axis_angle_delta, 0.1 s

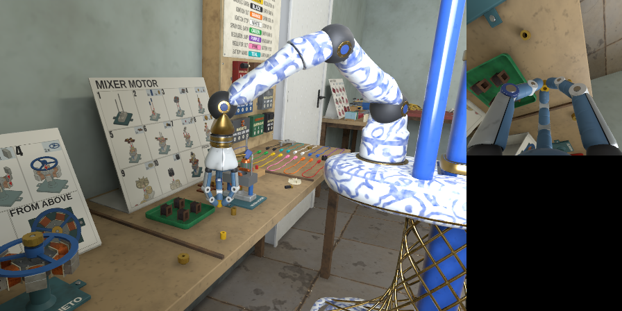R 404 449 75, 1 1 -100, -60 80 0, 9, tips 0 -11 147, 11 6 147, -13 7 146. Base. Camera -38 1170 412, 47 -85 -25, -87 -49 3

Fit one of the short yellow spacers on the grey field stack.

position: 1.6 -3.7 3.2; rotation: -0.15 -0.03 0.99 0.5; gripper: 0.0; thumb: 0.0 0.8 -0.4; index: -1.1 -0.6 -0.6; middle: 1.0 -0.6 -0.6
base: 0.0 0.0 0.0
